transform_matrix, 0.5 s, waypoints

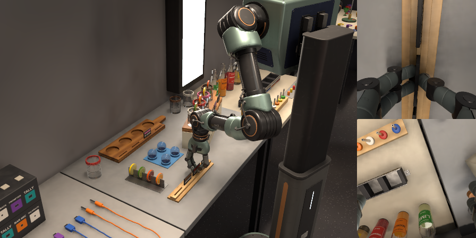R 517 -328 244, 0 0 -100, 0 100 0, 126, tips 0 -75 146, 12 74 147, -12 74 147. L 191 286 40, 7 3 -100, -93 -35 -8, 0, tips 0 9 145, 12 -8 146, -12 -8 146. Base. Camera -772 1127 970, 69 -54 -48, -61 -79 0
right matrix: -1.000 0.000 0.002 0.517 0.000 1.000 0.002 -0.328 -0.002 0.002 -1.000 0.244; gripper: 0.126; thumb: 0.000 -0.075 0.146; index: 0.012 0.074 0.147; middle: -0.012 0.074 0.147
left matrix: 0.350 -0.934 0.068 0.191 -0.937 -0.348 0.034 0.286 -0.008 -0.076 -0.997 0.040; gripper: 0.000; thumb: 0.000 0.009 0.145; index: 0.012 -0.008 0.146; middle: -0.012 -0.008 0.146
base: 0.000 0.000 0.000

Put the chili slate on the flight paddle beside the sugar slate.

right matrix: -1.000 0.000 0.001 0.517 0.000 1.000 0.002 -0.328 -0.001 0.002 -1.000 0.244
left matrix: 0.349 -0.935 0.061 0.249 -0.937 -0.347 0.040 0.301 -0.016 -0.072 -0.997 0.086; thumb: 0.000 0.004 0.143; index: 0.012 -0.003 0.145; middle: -0.012 -0.003 0.144
